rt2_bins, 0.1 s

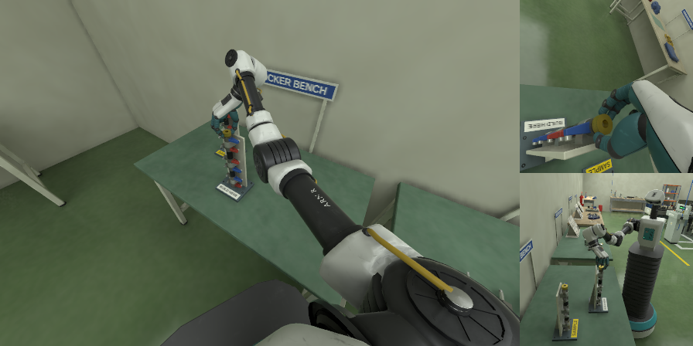R 653 -186 335, 10 -1 -99, 11 99 0, 25, tips 15 26 124, 24 67 125, 7 66 125, -10 40 64, -21 40 57. Base. Head -26 44. Camera 87 -40 702, 62 -32 -72, -44 -90 2

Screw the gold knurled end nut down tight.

0 128 128 128 128 128 117 229 128 128 128 128 128 128 128 128 128 128 128 127 128 128 128 128 128 128 128 128
